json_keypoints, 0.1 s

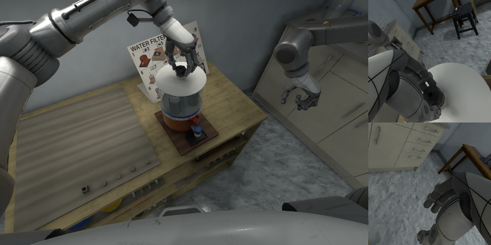R 491 -466 204, 0 0 -100, -51 -86 0, 42, tips 14 22 134, 26 79 135, 7 80 135, -11 44 71. L 594 -45 316, -1 1 -100, 54 84 0, 33, tips 14 -26 134, 26 -76 135, 6 -74 135, -11 -43 68. Base. Head -6 55. Camera 129 -10 668, 56 -5 -83, -10 -100 0
{"right": {"points": [491.2, -466.4, 324.1, 506.2, -439.8, 204.0, 475.0, -493.1, 204.2], "thumb": [13.8, 21.5, 134.0], "index": [25.9, 79.4, 135.4], "middle": [6.6, 79.6, 135.2], "ring": [-10.9, 43.6, 71.2]}, "left": {"points": [595.7, -45.4, 435.5, 608.3, -22.1, 315.5, 579.8, -67.1, 315.6], "thumb": [14.5, -25.6, 133.9], "index": [25.7, -75.7, 135.3], "middle": [6.3, -74.4, 135.1], "ring": [-11.1, -43.2, 67.9]}, "base": [0.0, 0.0, 0.000], "head": [-0.099, 0.969]}

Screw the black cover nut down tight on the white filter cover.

{"right": {"points": [490.6, -465.6, 324.8, 505.7, -439.0, 204.7, 474.3, -492.5, 204.9], "thumb": [14.3, 21.3, 134.0], "middle": [6.3, 79.9, 135.1], "ring": [-10.9, 43.6, 71.3]}, "left": {"points": [595.5, -46.2, 436.0, 604.3, -19.1, 316.2, 583.2, -69.5, 315.8], "thumb": [14.6, -25.1, 133.9], "index": [25.8, -76.4, 135.3], "middle": [6.3, -75.9, 135.0], "ring": [-11.0, -43.2, 68.2]}, "head": [-0.100, 0.967]}
